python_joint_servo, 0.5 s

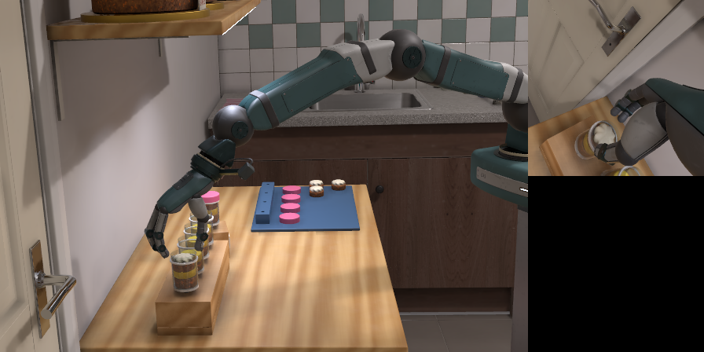R joints 4 62 51 30 0, 831 -34 156, 0 0 -100, 100 -6 0, 48, tips 15 15 124, 21 79 125, 4 78 125. Torso joints 696. Base. Camera 1238 1236 643, -40 -88 -26, -91 42 -3
arm.servo_j([0.064, 1.077, 0.892, 0.525, -0.005])
arm.gripper.move(0.048)
arm.move_thumb(0.015, 0.015, 0.124)
arm.move_index(0.021, 0.079, 0.125)
arm.move_middle(0.004, 0.078, 0.125)
torso.move(0.696)
base.move(0.000, 0.000, 0.000)

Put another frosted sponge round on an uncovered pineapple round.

arm.servo_j([0.105, 0.937, 1.107, 0.453, -0.005])
arm.gripper.move(0.049)
arm.move_thumb(0.015, 0.014, 0.124)
arm.move_middle(0.004, 0.079, 0.125)
